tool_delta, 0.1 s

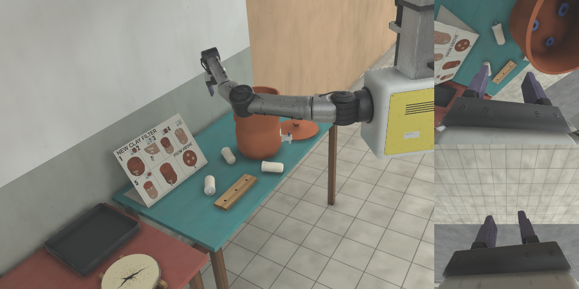R 1001 692 1650, -1 100 1, 46 0 89, 42. L -84 690 1638, 10 99 3, 98 -10 -15, 64. Base. Camera 1086, -7 51 86, 99 14 0

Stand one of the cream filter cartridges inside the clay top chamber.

R500500500 L504448538506500483500 B500500500
